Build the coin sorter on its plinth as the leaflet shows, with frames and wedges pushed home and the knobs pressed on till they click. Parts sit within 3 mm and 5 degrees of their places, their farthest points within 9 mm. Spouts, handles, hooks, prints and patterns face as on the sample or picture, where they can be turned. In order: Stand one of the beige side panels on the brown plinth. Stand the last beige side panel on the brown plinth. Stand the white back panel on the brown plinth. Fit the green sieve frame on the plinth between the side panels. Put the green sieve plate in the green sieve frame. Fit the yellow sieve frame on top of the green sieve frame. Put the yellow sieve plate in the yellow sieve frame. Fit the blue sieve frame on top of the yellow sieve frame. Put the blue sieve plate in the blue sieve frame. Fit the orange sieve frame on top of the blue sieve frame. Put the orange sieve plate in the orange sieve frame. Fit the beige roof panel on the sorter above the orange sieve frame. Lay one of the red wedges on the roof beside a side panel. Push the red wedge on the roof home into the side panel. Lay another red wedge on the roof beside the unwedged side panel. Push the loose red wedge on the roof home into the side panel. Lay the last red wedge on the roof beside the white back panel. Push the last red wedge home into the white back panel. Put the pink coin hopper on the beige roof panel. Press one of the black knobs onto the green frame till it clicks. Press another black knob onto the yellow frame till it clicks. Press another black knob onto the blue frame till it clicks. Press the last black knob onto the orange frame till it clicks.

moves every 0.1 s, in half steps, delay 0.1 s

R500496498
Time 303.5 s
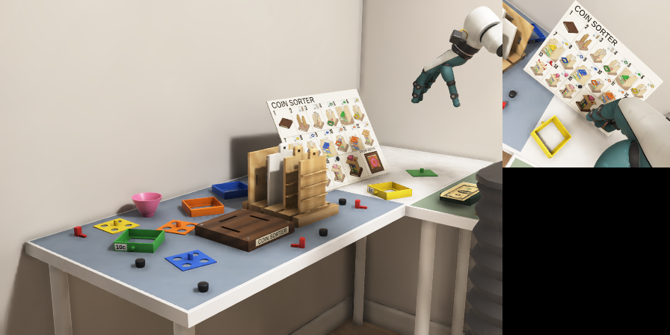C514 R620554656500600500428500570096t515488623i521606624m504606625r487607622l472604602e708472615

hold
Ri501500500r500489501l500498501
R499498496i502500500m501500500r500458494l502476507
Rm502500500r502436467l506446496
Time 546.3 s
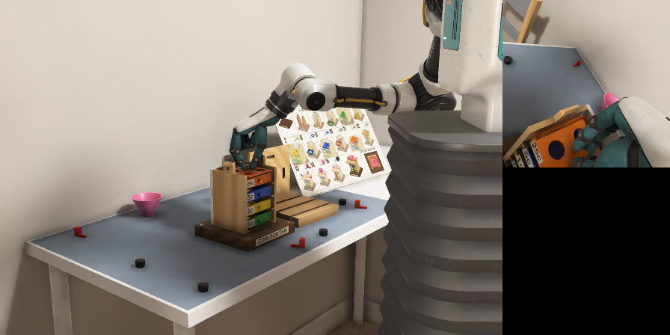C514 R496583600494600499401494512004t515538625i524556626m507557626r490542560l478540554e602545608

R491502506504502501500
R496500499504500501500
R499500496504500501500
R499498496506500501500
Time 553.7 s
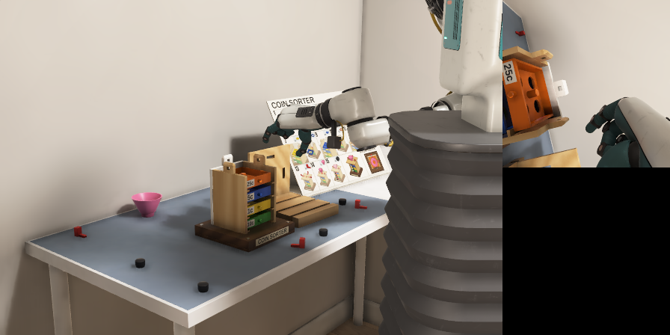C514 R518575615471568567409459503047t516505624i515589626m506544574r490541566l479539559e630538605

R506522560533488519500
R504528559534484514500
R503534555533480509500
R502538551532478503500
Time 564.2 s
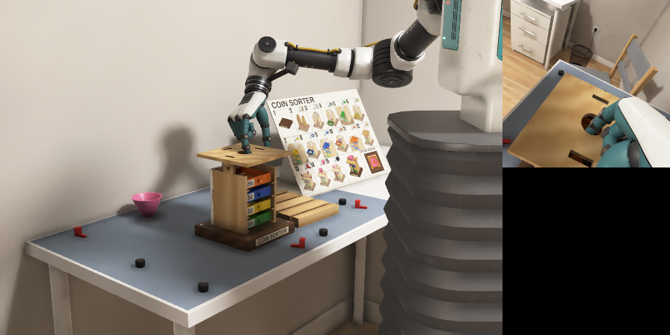C514 R502576609520596481436499424036t515512624i515582626m507545563r490543556l478542551e583527621

R500508498
R501508498
R501506496
hold
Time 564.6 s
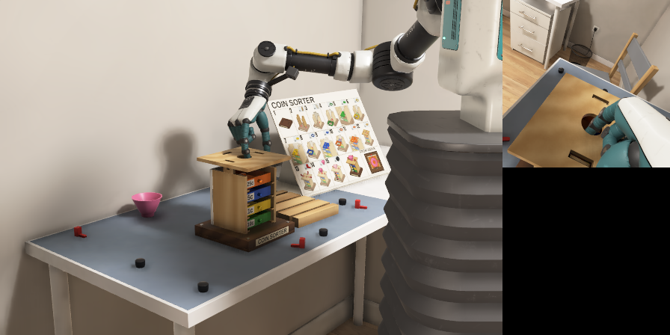C514 R502579610520596481436498424036t515512624i515582626m507545563r490543556l478542551e583529620

R501500498
hold
hold
hold
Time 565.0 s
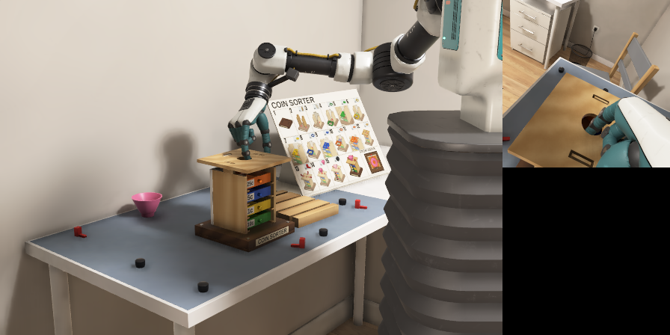C514 R502579609520596481435498424036t515512624i515582626m507545563r490543556l478542551e583529620

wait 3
R503496497t499518498
hold
hold
R501496498
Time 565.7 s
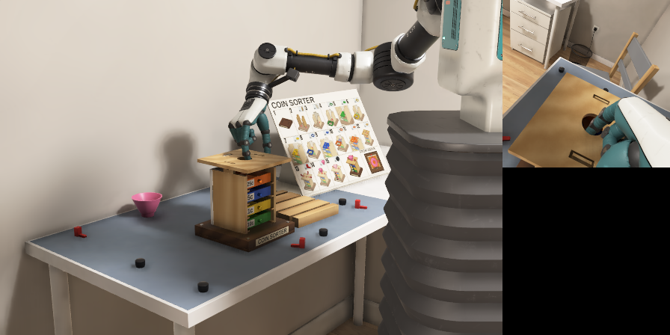C514 R502580609519596481435498424037t515512624i514583626m507545563r490543556l478542551e583529620

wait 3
Rt500509499i501491499
Rt501500500i500500501
Rt500498500i500502500
Rt500496500i500504500
R501496498t500496500i500504500
Ri500503500
R501490498t500513500i501491499m499498511r500497510l501497509
R501478498t500513500i501492499
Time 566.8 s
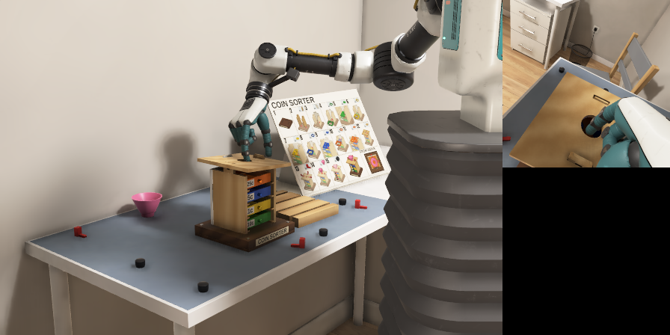C514 R502579609519596481436498424044t515507624i514587626m507545563r490543556l478542551e583529620

R501472498503500503500i501491500
R501478498505500505500t500509500i500488500m500501503
R503488497506502507500t500508500i500488500
R503492497506502507500t500499500i500498500
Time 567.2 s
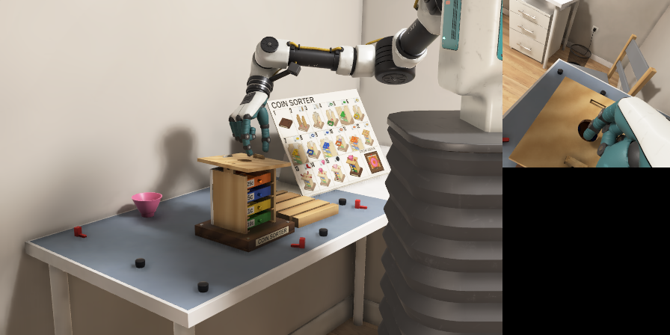C514 R502576609518597483436498423024t515521624i515576626m506543574r490540566l479539560e585525622

R504494499506500507500t501507499i501493499m500500499r500500499l500500499
R501494498506500507500t501500500i500498500m500500501r500500501l500501500
R501494498506500509500t501508498i501490498m500500499r500500499l500500499
R501494498506500509500t500501500i499499500m500500501r500500501l500500501
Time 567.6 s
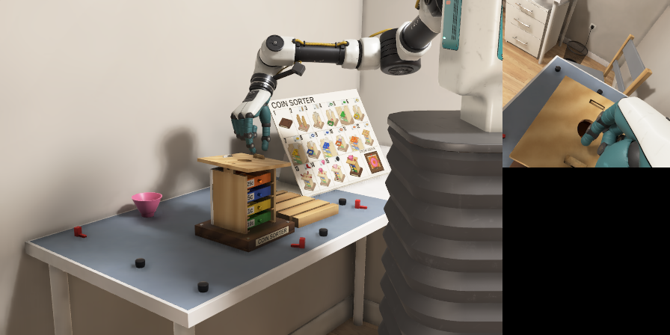C514 R502575610513598487435498424014t515527624i516567625m506543573r490540565l479539559e588520625

R501494498508500506500t500505499i500495499m500500499r500500499l500500499
R503494497508502506500t499498501i499502501m500500501r500500501l500500501
R503494497506502507500t500503499i500496499m500501500r500500499l500500499
R503494497506500509500t500498501i500502501m500500501r500500501l500500501
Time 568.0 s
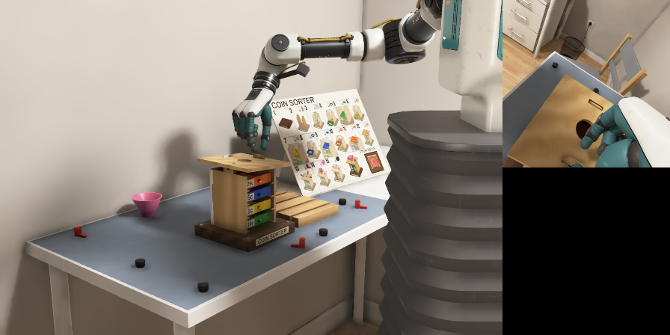C514 R503574610508599492435499424009t515530623i516564625m506543573r490540565l479539559e591513628

R501494498506500509500t500498501
R501494498506500507500
R502494500506500507500
R501494498506500507500
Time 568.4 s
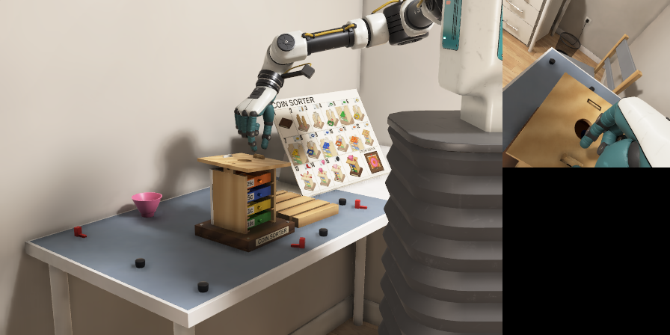C514 R503574610502600496435498424012t515527625i516566626m506543574r490540566l478539560e591502630

R501494498505500505500
R501496496
hold
hold
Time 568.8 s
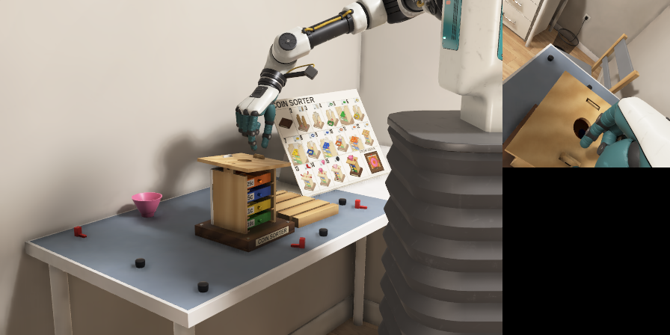C514 R503573610499600499435499424013t515527625i516566626m506543574r490540566l478539560e588490632

hold
R496484491498498500500
R491472481
R485476473498496500500
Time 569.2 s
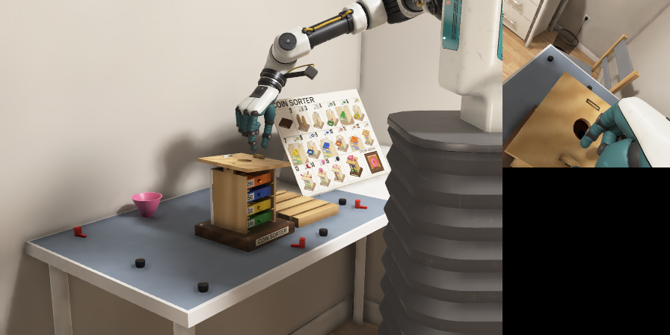C514 R502573610499600499435498424013t515527625i516566626m506543574r490540566l478539560e589490632

R476488469
R471496464
R469496464
R461502456502502500500
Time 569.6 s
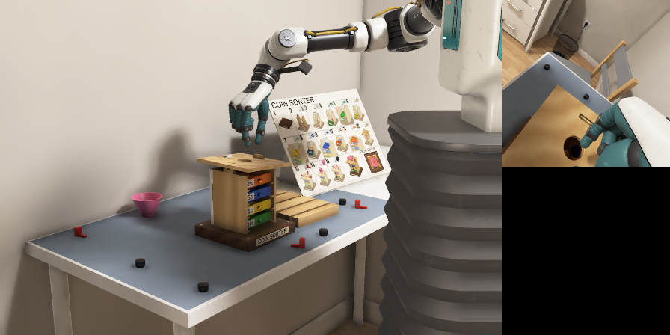C514 R498570604499600497437497423013t515527625i516566626m506543574r490540566l478539560e591511628

R452510446
R452512444502504500500
R460510454
R476508469502502500500
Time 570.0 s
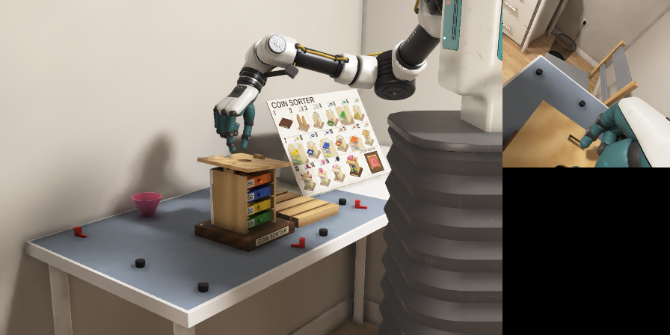C514 R489572594499600498435498424013t515527625i516566626m506543574r490540566l478539560e582536615

R490504484
hold
R502496500
hold
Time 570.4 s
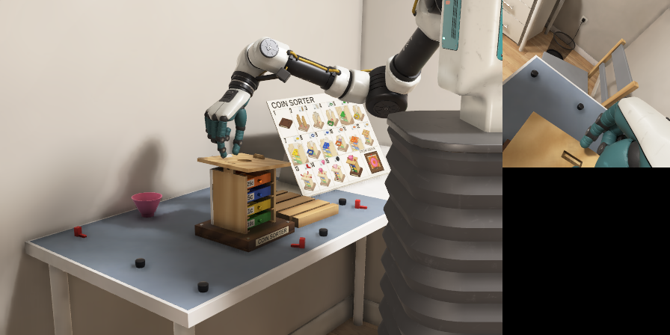C514 R486573591499600499435499424013t515527625i516566626m506543574r490540566l478539560e578542609

R501498498
R501506496
R500516498
R500520498
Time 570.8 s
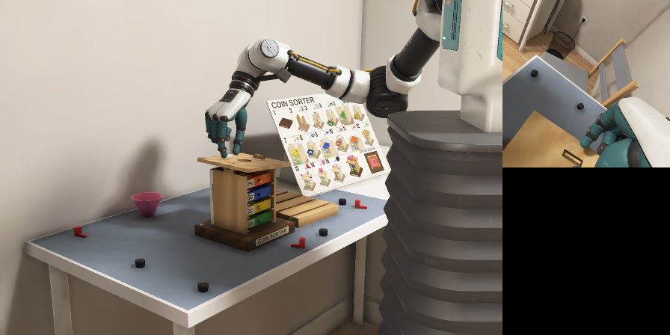C514 R486573591499600499435499424013t515527625i516566626m506543574r490540566l478539560e578543609

R500518498
R501518498502500500500i499501500
R501522498
R501524498
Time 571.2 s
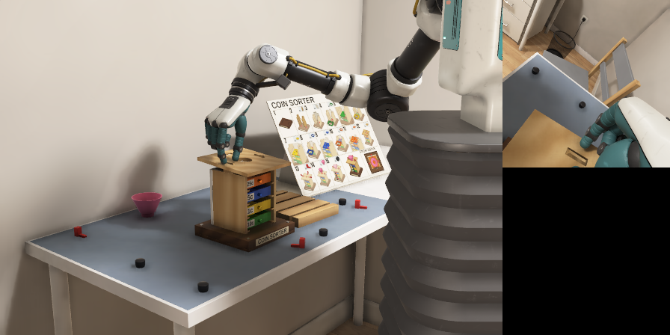C514 R486577591499600499435498424012t515527625i516565625m506543574r490540566l478539560e578545607

R500526498
R500532498
R500538500
R500530500t501500500
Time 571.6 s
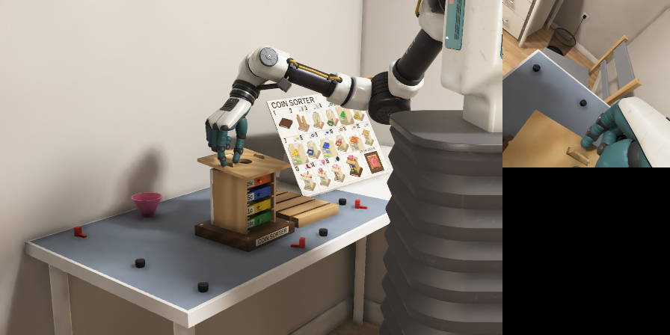C514 R486578590498600501435499424013t514527624i515566625m506543574r490540566l478539560e577546605

R498514499
R500486500
R500470498
R501462496
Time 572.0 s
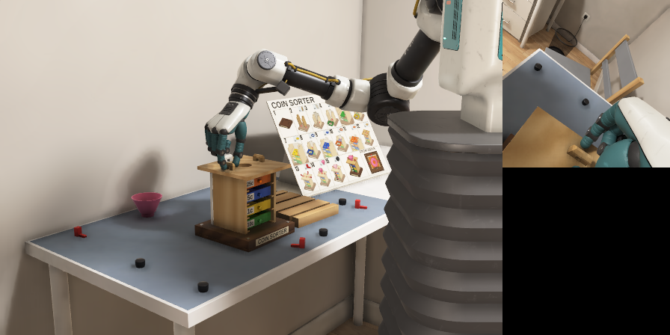C514 R486580591500600500435500424013t515527624i515566625m506543574r490540566l478539560e578546605

R503466495
R501478498
hold
hold
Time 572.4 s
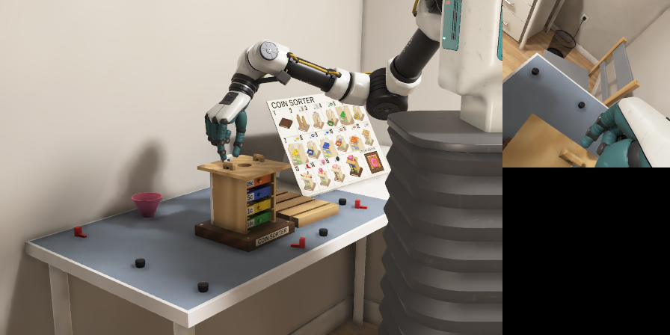C514 R486574591499600500435499424013t515527624i515566626m506543574r490540566l478539560e577543608

hold
hold
R501488498i500499500
R501476498t500501500
R501470498
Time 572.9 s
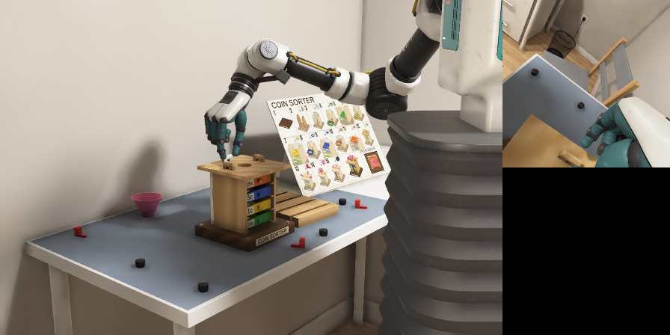C514 R486574591499600499435499424013t515527624i515566626m506543574r490540566l478539560e577543608

R501474498
R501484498
hold
hold
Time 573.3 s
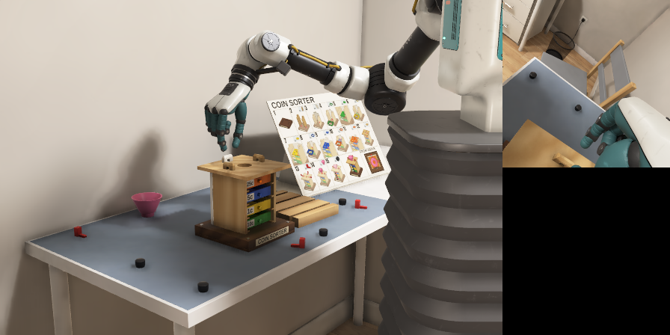C514 R486569591499600500435499424011t515528624i515565626m506543574r490540566l478539560e577541610

hold
B502499506
B507496518
B512493531
B516491542
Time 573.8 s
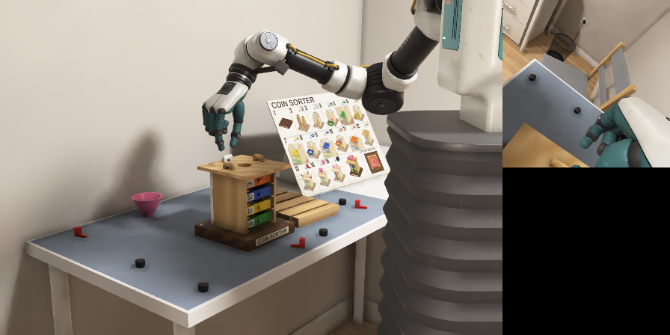C514 R484568588499600500437499423011t515528624i515565626m506543574r490540566l478539560e573541610

B520489552
B524488561
R497498497 B526487567
B528486573
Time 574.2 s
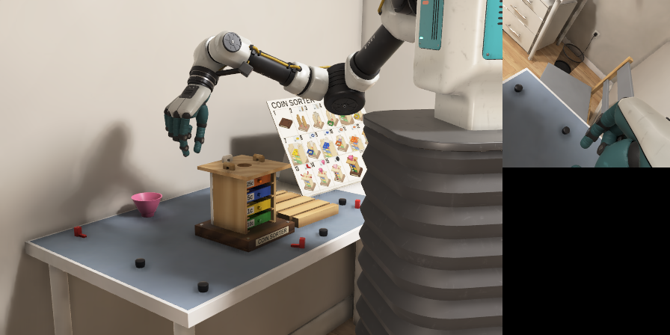C514 R463569575499600499449499414011t515528624i515565626m506543574r490540566l478539560e548541609

B529485575
B529486574
B529486574
B527487570
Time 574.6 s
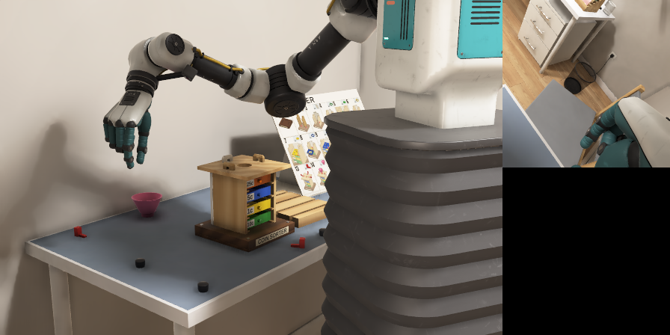C514 R437569549500600499470499405011t515528624i515565626m506543574r490540566l478539560e513541602

B525487565
B521489556
B518490547
B514492536
